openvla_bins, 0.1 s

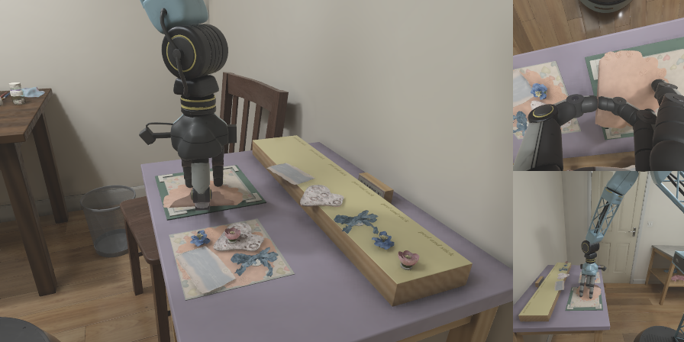R -102 59 709, -2 91 41, -11 -41 91, 0, tips 0 -12 157, 30 99 174, 0 6 160, -30 99 174. Base. Camera 373, 1 -91 -42

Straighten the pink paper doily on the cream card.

128 127 128 125 128 128 0 128 128 128 128 128 128 128 128 128 128 128 128 128 128 128
